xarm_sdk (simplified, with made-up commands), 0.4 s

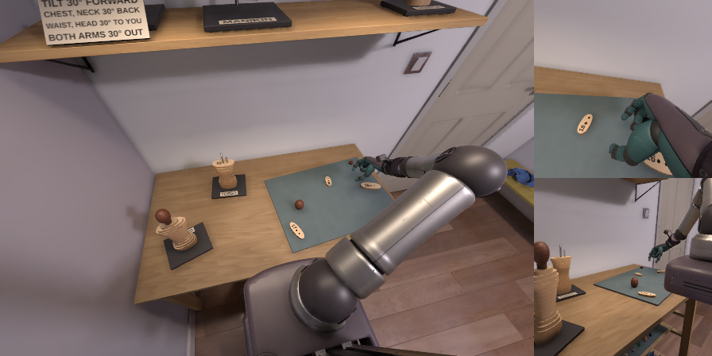R 493 -383 108, 11 45 -89, 97 -25 -1, 30, tips 15 16 124, 15 78 125, 6 43 74, -10 40 66, -21 39 60. Base. Camera 15 135 806, 61 -13 -79, -21 -98 0
arm.set_servo_cartesian([493.3, -383.3, 107.7, -179.6, -27.6, 75.4])
arm.set_gripper_position(263)
arm.move_thumb(15.0, 15.9, 124.3)
arm.move_index(15.4, 77.6, 124.8)
arm.move_middle(6.3, 43.5, 74.4)
arm.move_ring(-9.7, 40.0, 66.4)
arm.move_little(-21.4, 39.0, 60.1)
base.move(0.0, 0.0, 0.0)

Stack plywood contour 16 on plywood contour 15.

arm.set_servo_cartesian([465.6, -493.7, 86.6, -180.0, -27.0, 74.0])
arm.set_gripper_position(266)
arm.move_thumb(15.1, 15.6, 124.3)
arm.move_index(15.4, 77.8, 124.9)
arm.move_middle(6.5, 43.8, 73.8)
arm.move_ring(-9.6, 39.8, 65.6)
arm.move_little(-20.6, 39.1, 59.5)
base.move(-0.1, -0.1, 0.0)
